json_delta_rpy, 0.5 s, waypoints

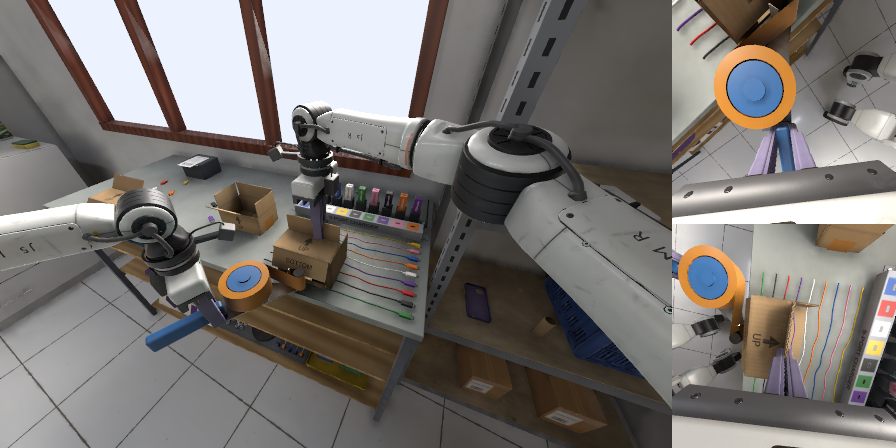R 586 -21 121, 0 0 -100, 88 -47 0, 2. L 438 210 43, 1 -3 -100, -87 -49 0, 22. Base. Head -7 38. Camera 155 -10 480, 79 -9 -61, -12 -99 0

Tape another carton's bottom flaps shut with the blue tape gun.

{"right": {"position": {"x": -0.5, "y": 0.8, "z": -5.0}, "rotation": {"roll": 0.0, "pitch": 0.0, "yaw": 0.3}, "grip": 0.00}, "left": {"position": {"x": 10.1, "y": 28.7, "z": 1.2}, "rotation": {"roll": -0.7, "pitch": -0.6, "yaw": 10.2}, "grip": 0.00}}
